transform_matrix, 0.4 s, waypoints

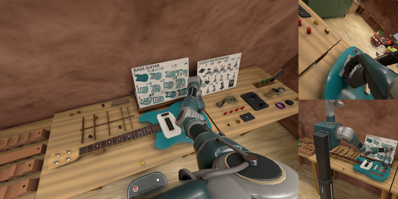R 435 -481 73, 0 1 -100, -99 -10 0, 17, tips 8 29 124, 24 62 125, 6 61 125, -9 41 57, -22 40 52. Base. Head -17 53. Camera 125 -26 770, 58 -18 -80, -30 -95 0
matrix: 0.101 -0.995 0.002 0.435 -0.995 -0.101 0.010 -0.481 -0.010 -0.003 -1.000 0.073; gripper: 0.017; thumb: 0.008 0.029 0.124; index: 0.024 0.062 0.125; middle: 0.006 0.061 0.125; ring: -0.009 0.041 0.057; little: -0.022 0.040 0.052
base: 0.000 0.000 0.000
head: -0.301 0.921

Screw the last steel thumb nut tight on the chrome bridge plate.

matrix: 0.102 -0.995 0.004 0.435 -0.995 -0.102 0.009 -0.482 -0.008 -0.005 -1.000 0.073; gripper: 0.033; thumb: 0.015 0.022 0.124; index: 0.024 0.073 0.126; middle: 0.006 0.068 0.126; ring: -0.010 0.040 0.061; little: -0.021 0.038 0.055
head: -0.303 0.921
